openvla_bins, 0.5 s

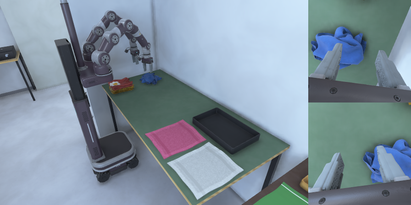R -55 -294 1773, 7 86 50, -81 -25 54, 60. L -181 -399 1912, 8 85 52, -49 -42 76, 60. Base. Camera 1629, -7 -85 -52

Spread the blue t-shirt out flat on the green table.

125 128 126 128 128 128 162 125 128 126 128 128 128 162 154 128 128
